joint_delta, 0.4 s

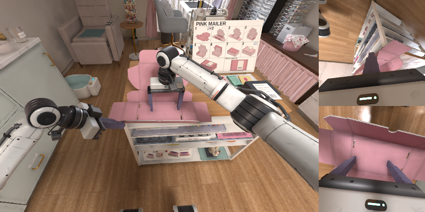R joints 67 6 -60 62 56 -101 46, 557 -54 715, 1 0 -100, -1 100 0, 120. L joints 18 41 -21 122 60 -79 -14, 450 140 734, 35 -51 -79, 82 57 -1, 0. Torso joints 215. Base. Head -3 48. Camera 147 -4 1182, 67 -4 -74, -5 -100 0

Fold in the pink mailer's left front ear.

R493501497497499508495501 L588458468425498473491501 B500500500
